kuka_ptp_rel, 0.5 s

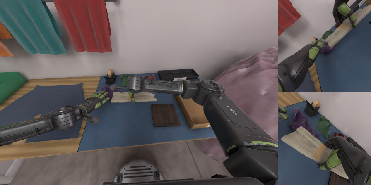R joints 79 16 -87 98 43 -84 81, 512 20 877, -1 0 -100, 100 4 -1, 63, tips 15 4 124, 21 83 125, 4 82 125, -13 81 122, -28 90 109. L joints 68 72 -92 135 15 -52 75, 436 211 867, 29 -8 -95, -93 23 -30, 30, tips 56 -104 74, 26 -144 97, 4 -154 102, -18 -145 97, -40 -125 83. Torso joints 374. Base. Head -3 46. Camera 102 -2 1343, 69 -4 -72, -5 -100 0

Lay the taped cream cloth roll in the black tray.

R: PTP_REL {A1 0.02, A2 -0.06, A3 -0.01, A4 0.04, A5 -0.02, A6 -0.09, A7 0.06}
R: GRIP(48.4)
L: PTP_REL {A1 -0.03, A2 0.12, A3 0.00, A4 0.06, A5 -0.06, A6 0.08, A7 0.03}
L: GRIP(29.1)
SET_base({forward 13.0, left -16.3, turn_left -0.01})
